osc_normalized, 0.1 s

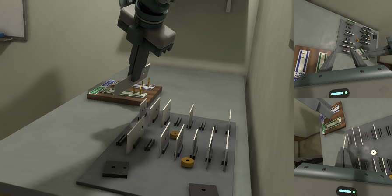R 536 -354 148, 1 52 -85, 53 -73 -43, 1. L 615 -220 195, 17 -45 -88, -27 -88 39, 63. Base. Camera 292 -1109 338, 33 89 -30, 94 -33 6

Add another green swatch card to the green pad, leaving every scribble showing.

[0.050, 0.075, 0.034, 0.131, 0.021, -0.092, 0.99, 0.004, -0.039, 0.007, -0.034, -0.014, 0.022, 0.02, 0.000, 0.000, 0.000]
